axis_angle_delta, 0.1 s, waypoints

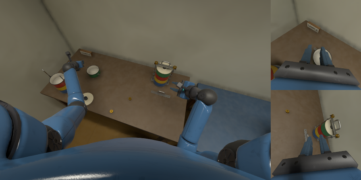R 481 -208 1029, 64 39 -66, 76 -22 61, 26. L 721 512 932, 79 18 -58, 22 -98 0, 30. Base. Camera 97 5 1617, 50 4 -87, 7 -100 0

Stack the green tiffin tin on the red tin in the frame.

right position: 0.0 0.0 -0.1; rotation: 0.27 0.80 0.54 0.5; gripper: 2.7
left position: 0.0 0.0 -0.2; rotation: 0.06 0.23 0.97 0.2
base: 0.0 0.0 0.0
